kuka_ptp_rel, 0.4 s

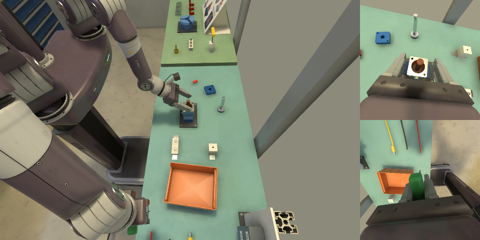R joints 45 25 30 94 0 31 -142, 336 -462 1093, 0 0 -100, -99 -13 0, 24. L joints -37 30 82 58 -137 43 -9, 463 15 963, 76 1 -65, 0 -100 -1, 70. Torso joints 903. Base. Camera 479 -482 1602, -7 53 -85, 100 4 -6

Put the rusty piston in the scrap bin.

R: GRIP(0.0)
L: PTP_REL {A1 0.22, A2 -0.12, A3 0.43, A4 -0.11, A5 -0.90, A6 0.12, A7 0.73}
L: GRIP(0.0)
